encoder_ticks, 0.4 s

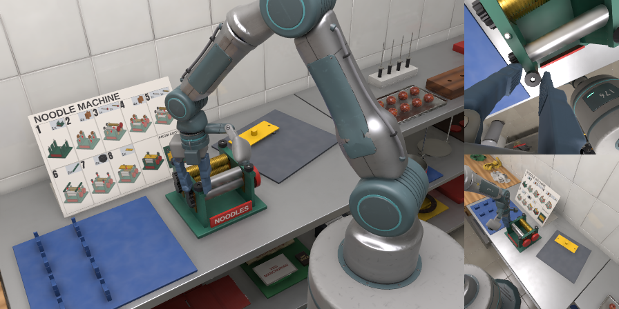R joints -15 24 116 -2 45 -108, 471 115 144, -7 -4 -100, -82 -57 8, 34. Torso joints 233. Base. Camera -326 705 928, 62 -54 -57, -68 -73 -5
1873,2320,3367,2029,2557,817,34,233,0,0,2048

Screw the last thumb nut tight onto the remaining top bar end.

1866,2316,3373,1977,2527,374,34,233,0,0,2048
